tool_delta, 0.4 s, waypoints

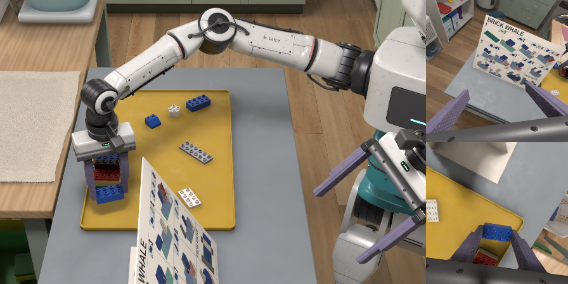R -231 1102 1202, -1 100 0, -94 -1 -35, 62. L 228 862 859, -64 76 -7, -45 -30 84, 128. Base. Camera 1185, 0 62 78, 100 -1 0

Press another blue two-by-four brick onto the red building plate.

R408486493501499538490 L500500500500500500500 B500500500
